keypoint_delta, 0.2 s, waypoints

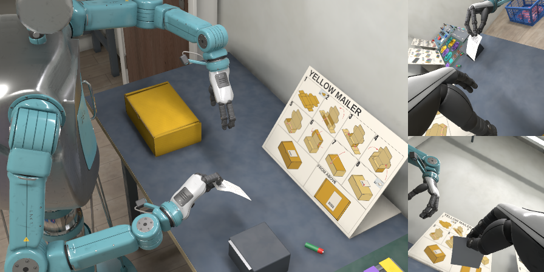R 23 1044 999, 61 45 65, 47 -87 16, 0, tips 15 39 124, 22 48 125, 4 54 125. L 45 1032 1263, -1 99 15, -38 -14 92, 82, tips 15 2 125, 21 -95 125, 5 -96 126. Base. Camera 1214, 0 66 75, 100 0 0

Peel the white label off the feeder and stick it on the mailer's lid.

R473499598511506484517498484t502511497i499493497m500497498 L500500500502501496498500504t500500500i500500500m500499500 B500500500
